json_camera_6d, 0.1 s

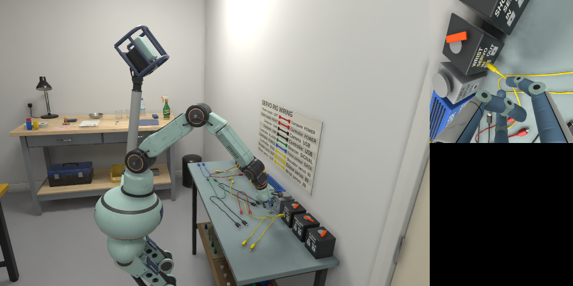R 281 322 1314, 42 81 40, -87 49 -8, 27, tips 0 29 102, 15 9 147, -16 9 147. Base. Camera 795, 3 -95 -32
{"arm": {"position": [0.281, 0.322, 1.314], "rotation": [0.262, 0.318, -0.911, -0.870, 0.486, -0.081], "gripper": 0.027, "thumb": [0.000, 0.029, 0.102], "index": [0.015, 0.009, 0.147], "middle": [-0.016, 0.009, 0.147]}, "base": [0.000, 0.000, 0.000]}

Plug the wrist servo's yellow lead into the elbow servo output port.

{"arm": {"position": [0.264, 0.310, 1.305], "rotation": [0.262, 0.320, -0.910, -0.872, 0.482, -0.082], "gripper": 0.026, "thumb": [0.000, 0.029, 0.102], "index": [0.015, 0.009, 0.147], "middle": [-0.015, 0.009, 0.147]}, "base": [0.000, 0.000, 0.000]}
